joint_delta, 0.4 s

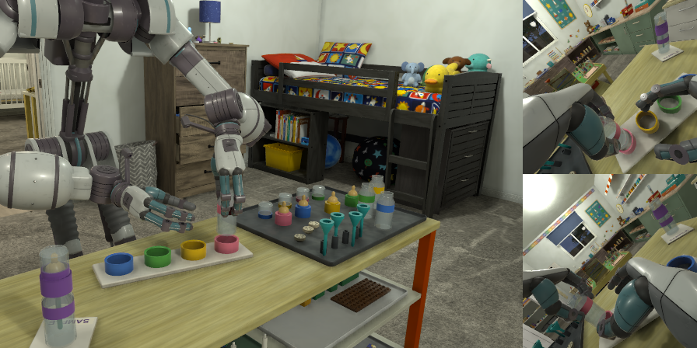R joints 40 46 -72 119 130 58 -5, 581 -44 105, 64 73 -24, 75 -66 0, 72, tips 21 12 153, 30 104 155, 6 104 154. L joints 54 32 -49 114 30 -77 30, 645 23 127, -1 0 -100, -89 46 1, 41, tips 22 -26 153, 30 -86 155, 5 -88 154. Torso joints 500. Base. Camera 1442 -705 509, -66 70 -27, 72 69 4

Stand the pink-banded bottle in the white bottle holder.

R500500500500500500500501t500500500i500500500m500500500 L487499496484489524495485t501483497i499510498m501506498 B500500500
